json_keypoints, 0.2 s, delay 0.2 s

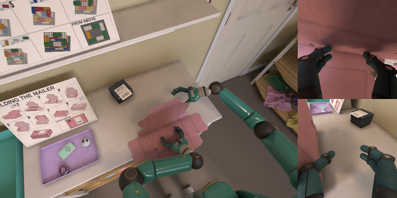R 630 -117 102, 35 78 -51, 93 -36 8, 63, tips 0 -40 146, 12 40 147, -12 40 147. L 471 -6 21, 80 6 -60, -14 99 -9, 79, tips 0 49 145, 12 -47 146, -12 -48 147. Base. Camera 285 199 891, 45 -19 -87, -41 -91 -1
{"right": {"points": [587.8, -211.0, 163.8, 591.5, -102.1, 98.6, 668.6, -132.2, 105.6], "thumb": [0.0, -40.2, 145.5], "index": [11.5, 40.0, 146.6], "middle": [-11.5, 40.0, 146.6]}, "left": {"points": [375.6, -14.0, 93.2, 464.3, 42.3, 16.9, 478.4, -55.2, 25.5], "thumb": [0.0, 48.6, 145.4], "index": [11.5, -47.1, 146.4], "middle": [-11.5, -47.7, 146.9]}, "base": [0.0, 0.0, 0.000]}

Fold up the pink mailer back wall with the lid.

{"right": {"points": [565.8, -198.5, 167.7, 526.9, -103.8, 92.3, 610.5, -98.5, 103.0], "thumb": [0.0, -41.5, 144.9], "index": [11.5, 40.3, 147.1], "middle": [-11.5, 40.3, 147.1]}, "left": {"points": [376.9, -15.5, 85.0, 463.5, 45.8, 8.4, 478.4, -57.5, 13.9], "thumb": [0.0, 49.1, 145.4], "index": [11.5, -55.6, 147.4], "middle": [-11.5, -47.2, 146.9]}, "base": [-0.1, 0.1, 0.000]}
